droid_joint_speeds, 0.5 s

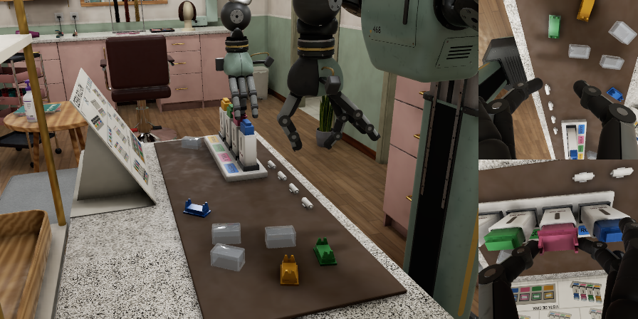R joints 117 35 -118 117 -69 15 81, 469 -163 930, -1 1 -100, 3 100 1, 46, tips 0 -32 144, 23 79 145, 0 31 146, -23 78 145. L joints 134 49 -131 121 -72 21 -35, 453 280 975, -1 0 -100, 98 -18 -1, 38, tips 0 29 145, 23 -102 130, 0 -27 147, -23 -100 132. Torso joints 686. Base. Camera 765 953 1231, -24 -90 -37, -96 26 -3

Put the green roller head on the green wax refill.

[0.16, 0.01, 0.05, 0.00, -0.08, 0.18, -0.01, 0.54, 0.000, -0.008, 0.002, 0.000, 0.045, -0.029, 0.000, 0.011, 0.000, 0.000, 0.046, -0.029, 0.00, 0.00, 0.00, 0.00, 0.00, 0.00, 0.00, 0.70, 0.000, 0.000, 0.000, 0.000, 0.000, 0.000, 0.000, 0.000, 0.000, 0.000, 0.000, 0.000, -0.001, 0.000, 0.000, 0.000]
